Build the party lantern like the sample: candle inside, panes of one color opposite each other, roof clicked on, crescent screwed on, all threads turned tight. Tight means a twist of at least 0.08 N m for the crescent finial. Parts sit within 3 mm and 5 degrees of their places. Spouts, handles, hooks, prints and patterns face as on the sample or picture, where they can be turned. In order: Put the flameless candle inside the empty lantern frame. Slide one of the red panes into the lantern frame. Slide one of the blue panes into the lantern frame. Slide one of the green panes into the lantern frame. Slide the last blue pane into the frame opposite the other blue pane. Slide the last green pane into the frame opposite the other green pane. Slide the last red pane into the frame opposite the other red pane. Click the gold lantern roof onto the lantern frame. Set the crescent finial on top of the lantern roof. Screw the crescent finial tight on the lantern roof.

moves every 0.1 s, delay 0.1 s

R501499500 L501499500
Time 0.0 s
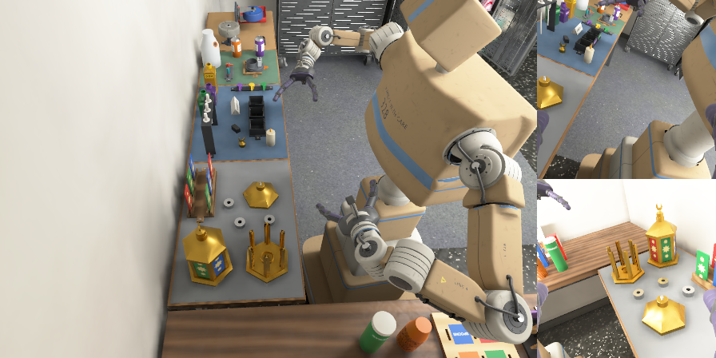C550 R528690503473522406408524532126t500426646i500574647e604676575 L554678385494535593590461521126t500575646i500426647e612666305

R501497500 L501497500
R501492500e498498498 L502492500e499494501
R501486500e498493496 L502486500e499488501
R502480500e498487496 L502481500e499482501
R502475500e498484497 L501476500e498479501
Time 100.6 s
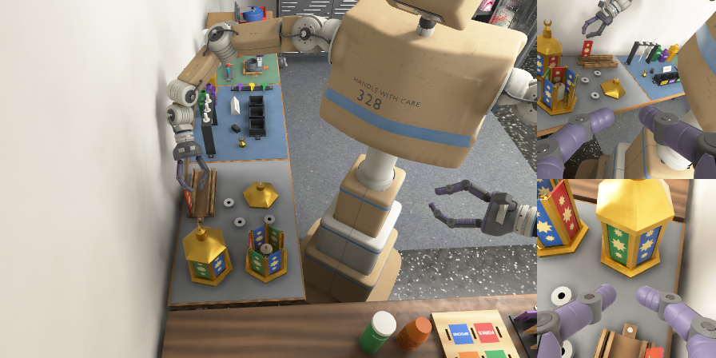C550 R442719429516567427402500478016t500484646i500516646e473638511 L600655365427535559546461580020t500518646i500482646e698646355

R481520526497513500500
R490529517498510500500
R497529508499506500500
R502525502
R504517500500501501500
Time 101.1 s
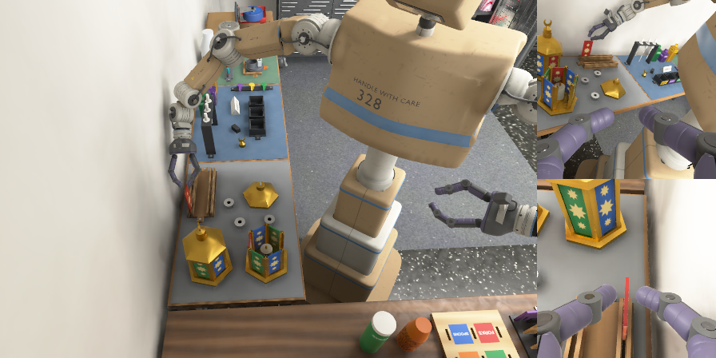C550 R433731439504564423400501495016t500484646i500516646e476649509 L599655365427536558545461580020t500518646i500482646e698646355

R504509501
R503504502
hold
hold
R504498501
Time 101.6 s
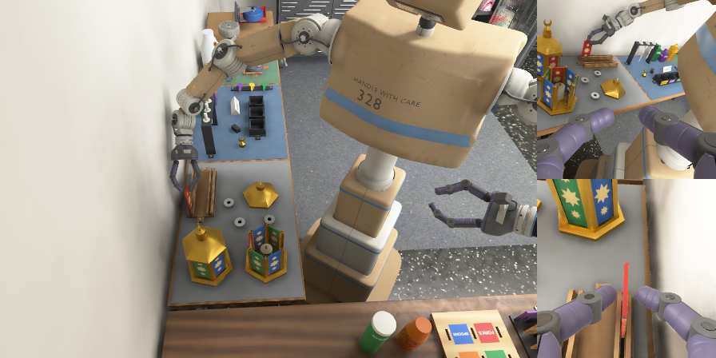C550 R433736439503564423400500496016t500484646i500516646e476651507 L599655365427536559545461580020t500518646i500482646e698646355

Rt500505500i500495500
R504499502
R504500502t500505500
Rt500505500i500495500
R504500501t500505500i500495500
Rt500505500i500495500
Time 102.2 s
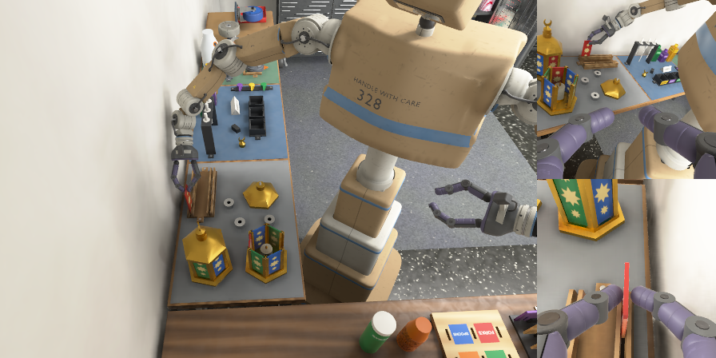C550 R433736439503564423400500496005t500490646i500511646e476651507 L600655365427536559545461580020t500518646i500482646e698646355

R504497501t500503499i500495498
R503490502t500511494i500483491
R504481502t500518490i500473484
R508467500t500520488i500471482e494475512
R513454497t500520489i500470482e493463517
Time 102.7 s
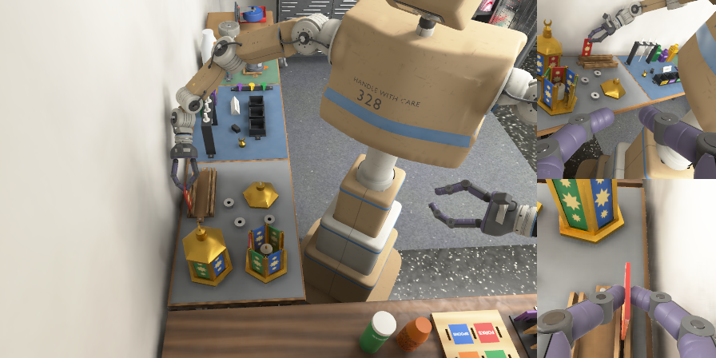C550 R433733438503564423400500496000t500493646i500508646e476649510 L599655365427536559546461580020t500518646i500482646e698646355

R521452492500501500500e496460516
R529454486499501501500e496462510
R535456482499501501500
R538460480499501500500
R541466477499501500500
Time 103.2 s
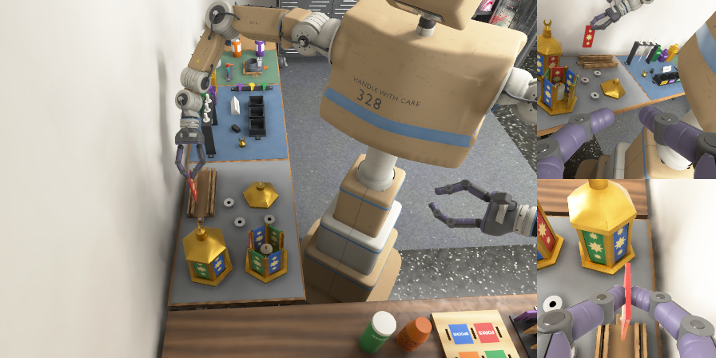C550 R444709432501564424400499498000t500494645i500508646e474624519 L599655365427535559546461580020t500518646i500482646e698646355

R544474476
R547485475499500500500
R549493473498501501500
R549498472
R549499472499501500500
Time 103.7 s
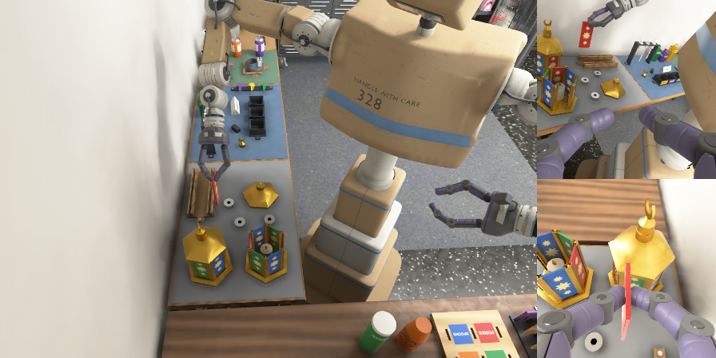C550 R466698417499563423400499501000t500494645i500508646e473619519 L600655365427535559546461580020t500518646i500482646e698646355

R548500472499502500500
R548500472
R549500471500501501500
R548500472500502501500
R546500473499502500500
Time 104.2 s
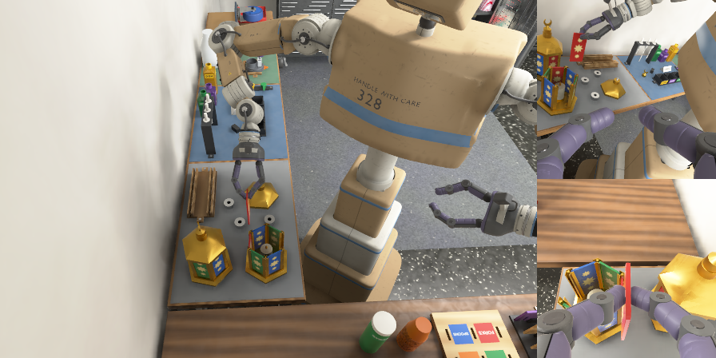C550 R492698400496563422400498503000t500494645i500508646e475645510 L600655365427536558545461580020t500518646i500482646e698646355

R546500473499501500500
R538503478499501500500
R530505484500502500500
R518508492
R509509497
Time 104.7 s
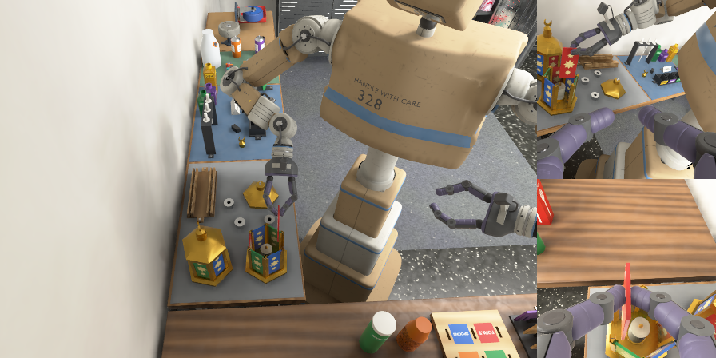C550 R514698386494562422400498507000t500494645i500508646e485669490 L600655365427535559546461580020t500518646i500482646e698646355

hold
R500504503499500500500
hold
hold
R501505502
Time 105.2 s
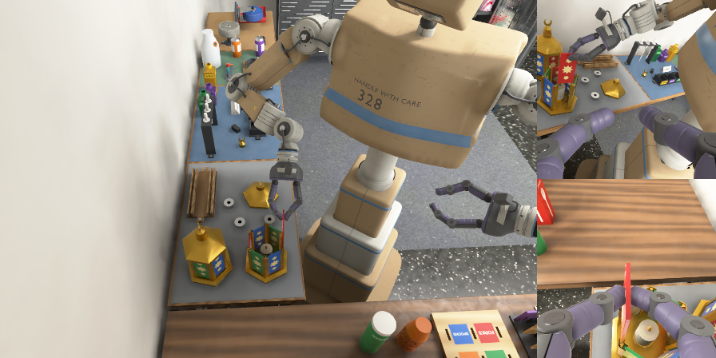C550 R515701386494562422400498507000t500494645i500508646e486671491 L600655365427535559546461580020t500518646i500482646e698646355

R502509502500499500500
R502512502
R501514502
R501520502
R501529502
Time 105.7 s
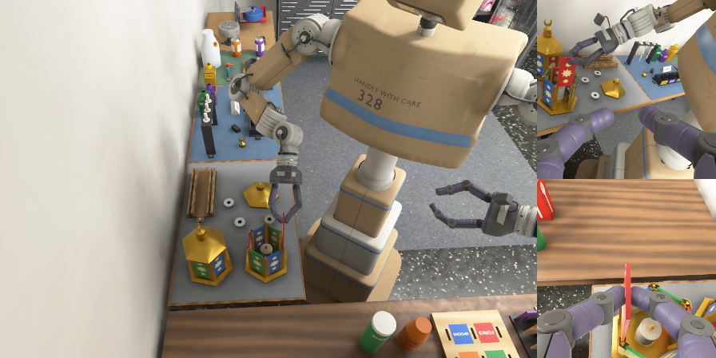C550 R515706385494562422400498506000t500494645i500508646e490674494 L600655365427535559546461580020t500518646i500482646e698646355

R501540502
R501546502e515512497
R501544502e512510493
R501537502
R501527502
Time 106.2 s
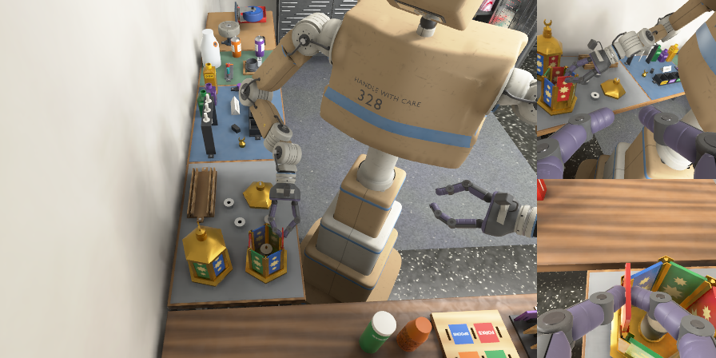C550 R515725385494562422400498505000t500493645i500508646e496678496 L600655365427535559546461580020t500518646i500482646e698646355

R500517502
R501509502
R501505502
hold
hold
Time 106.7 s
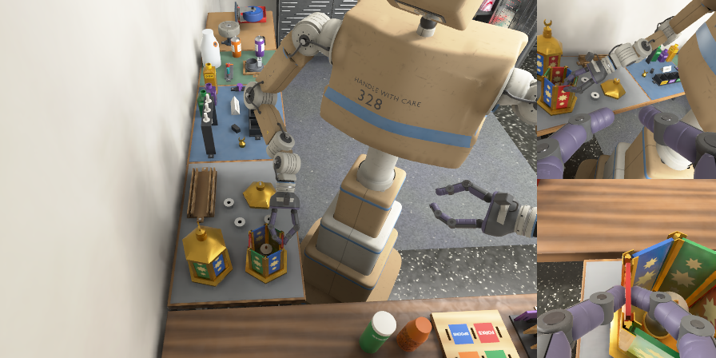C550 R515734385494562422400498506000t500494645i500508646e500681496 L600655365427535559546461580020t500518646i500482646e698646355

Rt500515492i500477487
R500500502t500505498i500492497
R500496502t500499500i500501500
R500491502t500497500i500503500
R501481502t500495500i500505500
R501475502t500492500i500507500
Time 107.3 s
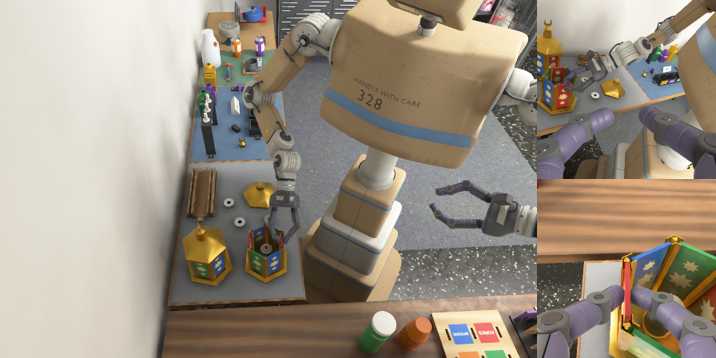C550 R515731385494562422400498506003t500490646i500510646e499680496 L600655365427535559546461580020t500518646i500482646e698646355

R501479502i500505500
R501486501t500496500
R501494501
R501498502
hold
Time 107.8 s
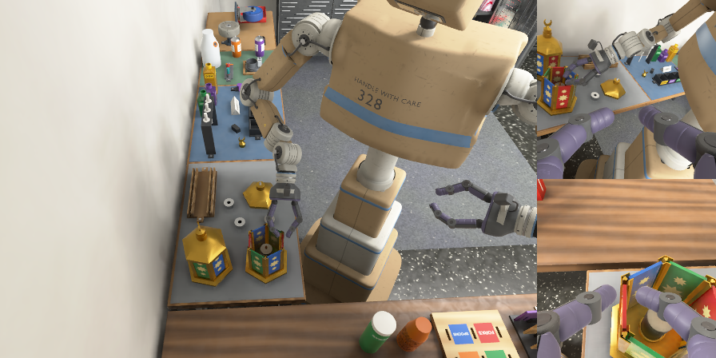C550 R515723385494562422400498506016t500484646i500516646e497678497 L600655365427535559546461580020t500518646i500482646e698646355

hold
hold
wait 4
R502498501 L501497503
R502492501e512501496 L501491503e490493493
R501484502e523497500 L501483503e490485493
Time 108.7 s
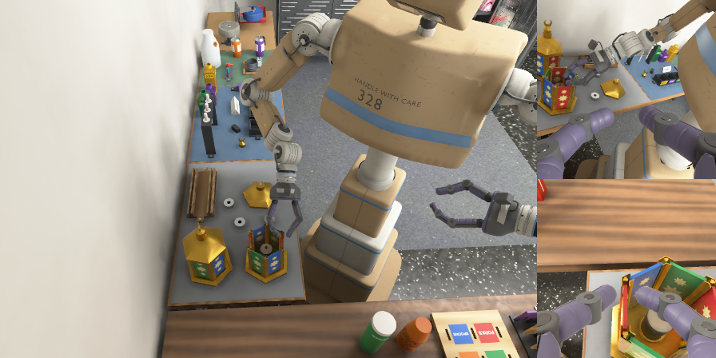C550 R515721385494562422400498506016t500484646i500516646e498679498 L600654365427535559546461580020t500518646i500482646e698645355

R501477503e525492500 L502476503e490479493
R501474502e523491497 L502473503e490478492
R500477502e520491495 L501476503e490480492
R500480502e519490493 L500479503e490482493
R501483502e520490492 L501482503e490483494
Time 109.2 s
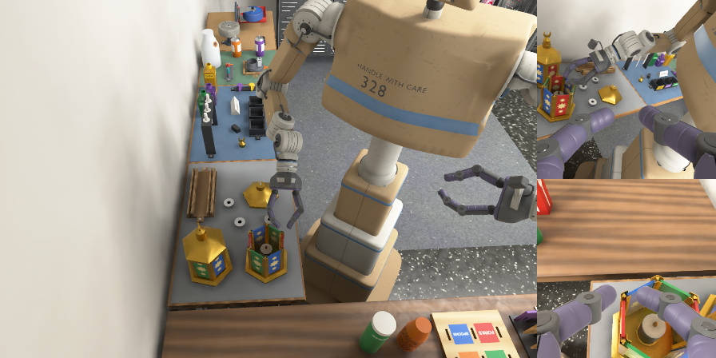C550 R515709385494562422400498506016t500484646i500516646e511673501 L600641365427535559546461580020t500518646i500482646e698633355

R501487502e522489492 L501486503e491483495
Re519496490
hold
hold
hold
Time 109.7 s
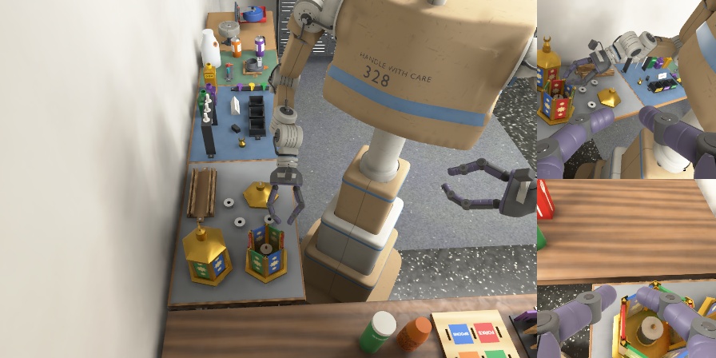C550 R516706385494562422400498505016t500484646i500516646e520670502 L600638365427535559546461580020t500518646i500482646e698628355

hold
R498499510500501500500t500491500i500509500
R496500519500502500500t500484500i500516500
R492501533500503500500t500486500
R489500545500504500500
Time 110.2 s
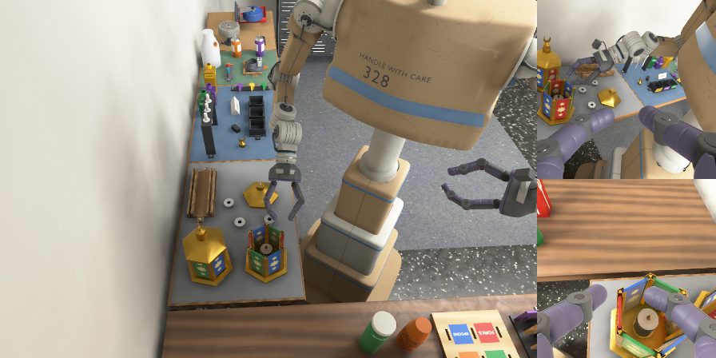C550 R513706393493563422400498508041t500470646i500528646e519668509 L600638365427535559546461580020t500518646i500482646e698628356

R487500552500504500500
R487502554500504500500
R487508554500505500500
R487515552501505500500
R488525549501504500500
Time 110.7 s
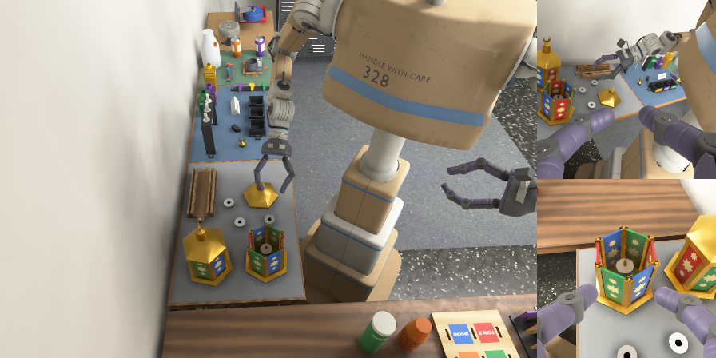C550 R507707418487563423401499515047t500468646i500532646e519656529 L600638365427535559546461580020t500518646i500482646e698628355

R489533545500503500500
R489537541500503500500
R490539540500504499500
R490540541500504499500
R490538540501504500500
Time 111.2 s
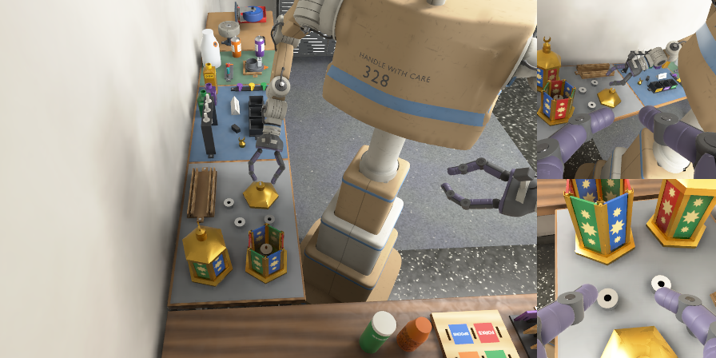C550 R500728443483563425402500522047t500468646i500532646e524647540 L600638365427535559546461580020t500518646i500482646e698628355

R492533533501504500500
R494528524500503500500
R497520513500502500500
R499512505
hold
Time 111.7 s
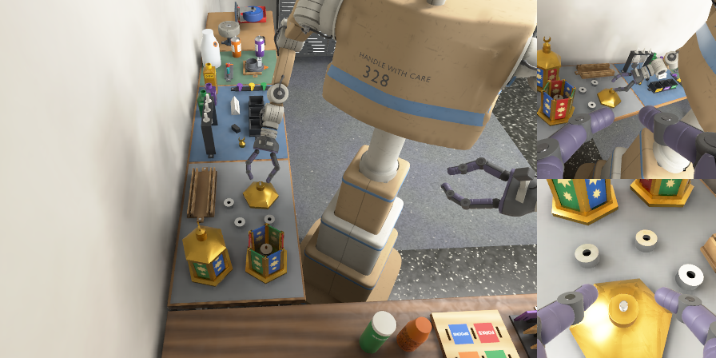C550 R497741454479564426404500526047t500468646i500532646e527650538 L600638365427535559546461580020t500518646i500482646e698628355

hold
R501500501
hold
R501501501
R501505501
R501510500t500505500i500495500
